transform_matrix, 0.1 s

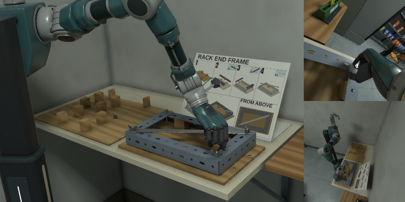R -41 -641 80, -1 0 -100, -71 -70 1, 17, tips 15 22 124, 15 65 125, 6 43 74, -10 41 66, -22 39 60. Base. Camera -1123 -645 633, 92 17 -34, 15 -99 -7
matrix: 0.701 -0.713 -0.008 -0.041 -0.713 -0.701 0.001 -0.641 -0.007 0.005 -1.000 0.080; gripper: 0.017; thumb: 0.015 0.022 0.124; index: 0.015 0.065 0.125; middle: 0.006 0.043 0.074; ring: -0.010 0.041 0.066; little: -0.022 0.039 0.060
base: 0.000 0.000 0.000

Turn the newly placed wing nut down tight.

matrix: 0.702 -0.712 -0.007 -0.062 -0.712 -0.702 -0.001 -0.637 -0.005 0.006 -1.000 0.079; gripper: 0.019; index: 0.015 0.070 0.126; ring: -0.010 0.041 0.065; little: -0.021 0.039 0.060
